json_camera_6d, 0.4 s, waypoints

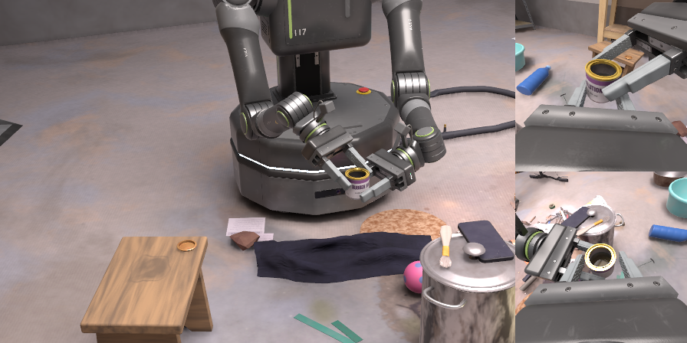R 215 13 1614, 63 73 -27, -69 37 -62, 66. L 220 43 1627, -82 50 -28, -49 -36 79, 49. Camera 1121, -7 -89 -45
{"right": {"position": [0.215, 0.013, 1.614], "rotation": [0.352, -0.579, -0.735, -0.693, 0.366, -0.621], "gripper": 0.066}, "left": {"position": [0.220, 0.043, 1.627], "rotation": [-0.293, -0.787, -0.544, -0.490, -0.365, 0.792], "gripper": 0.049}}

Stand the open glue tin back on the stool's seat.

{"right": {"position": [0.218, 0.017, 1.612], "rotation": [0.351, -0.580, -0.735, -0.695, 0.365, -0.620], "gripper": 0.066}, "left": {"position": [0.220, 0.043, 1.627], "rotation": [-0.292, -0.787, -0.544, -0.490, -0.365, 0.792], "gripper": 0.039}}
